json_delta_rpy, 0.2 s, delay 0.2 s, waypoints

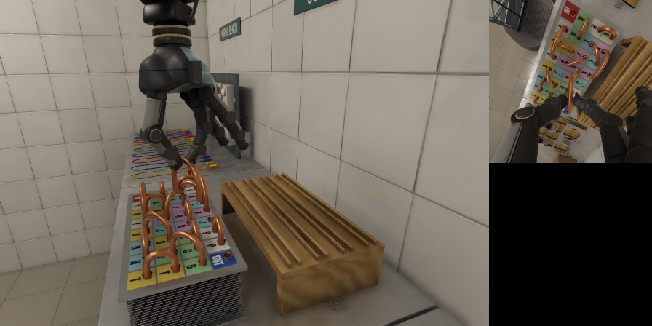R 562 -153 238, -1 -6 -100, 91 41 -3, 6, tips 0 -16 176, 30 116 164, 0 13 178, -30 116 164. Camera 512 -628 382, 31 89 -32, 94 -33 -2

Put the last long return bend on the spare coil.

{"arm": {"position": {"x": -0.4, "y": -0.5, "z": -0.2}, "rotation": {"roll": -0.4, "pitch": -1.4, "yaw": -18.0}, "grip": 0.00, "thumb": {"thumb_x": 0.0, "thumb_y": 2.2, "thumb_z": -0.7}, "index": {"index_x": 0.0, "index_y": -0.3, "index_z": 0.2}, "middle": {"middle_x": 0.0, "middle_y": -3.3, "middle_z": -1.3}, "ring": {"ring_x": 0.0, "ring_y": 0.1, "ring_z": -0.1}}}
